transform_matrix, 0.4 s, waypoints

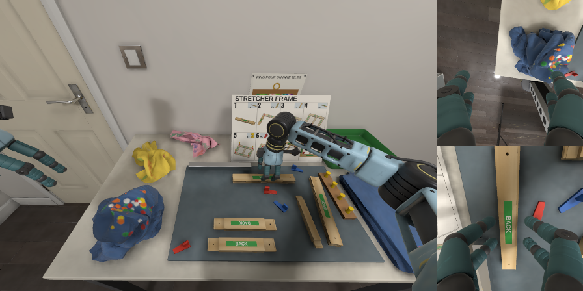R 504 -253 864, 0 0 -100, -99 14 0, 40, tips 19 -28 131, 19 28 131, -19 28 131, -19 -28 131. L 399 372 1082, 0 0 -100, 0 -100 0, 112, tips 19 66 131, 19 -66 131, -19 -66 131, -19 66 131. Base. Camera 136 -12 1357, 74 -11 -66, -14 -99 0
right matrix: -0.142 -0.990 0.003 0.504 -0.990 0.142 0.005 -0.253 -0.005 -0.002 -1.000 0.864; gripper: 0.040; thumb: 0.019 -0.028 0.131; index: 0.019 0.028 0.131; middle: -0.019 0.028 0.131; ring: -0.019 -0.028 0.131
left matrix: 1.000 0.001 -0.002 0.399 0.001 -1.000 0.000 0.372 -0.002 0.000 -1.000 1.082; gripper: 0.112; thumb: 0.019 0.066 0.131; index: 0.019 -0.066 0.131; middle: -0.019 -0.066 0.131; ring: -0.019 0.066 0.131
base: 0.000 0.000 0.000

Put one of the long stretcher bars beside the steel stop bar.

right matrix: -0.143 -0.990 0.004 0.515 -0.990 0.143 -0.004 -0.251 0.004 -0.004 -1.000 0.830; gripper: 0.041; thumb: 0.019 -0.029 0.131
left matrix: 1.000 0.000 -0.003 0.399 0.000 -1.000 0.000 0.372 -0.003 0.000 -1.000 1.082
